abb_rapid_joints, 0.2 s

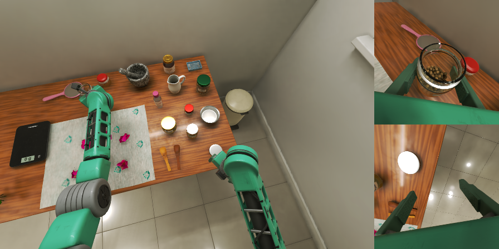R joints -16 -54 63 95 49 -132 113, 296 -147 99, 0 1 -100, -75 -66 -1, 104. L joints 12 31 10 42 115 50 50, 708 513 88, 55 66 -51, 76 -65 -2, 70. Torso joints 298. Base. Camera 256 -2 744, 36 -1 -93, -3 -100 0
T_ROB_R: MoveAbsJ [-16.3,-53.7,63.5,94.9,49.0,-132.0,113.4], vmax, fine, tool0;
T_ROB_R: g_MoveTo 104.0;
T_ROB_L: MoveAbsJ [11.7,30.6,10.2,42.5,115.5,50.2,49.8], vmax, fine, tool0;
T_ROB_L: g_MoveTo 70.3;
Set_torso [297.5];
Set_base [0.0,0.0,0.0];

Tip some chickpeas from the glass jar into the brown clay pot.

T_ROB_R: MoveAbsJ [-16.4,-53.8,63.4,95.0,48.9,-131.8,113.4], vmax, fine, tool0;
T_ROB_L: MoveAbsJ [13.2,17.2,21.8,54.5,126.6,57.5,25.7], vmax, fine, tool0;
T_ROB_L: g_MoveTo 60.7;
Set_base [-0.1,0.2,0.0];
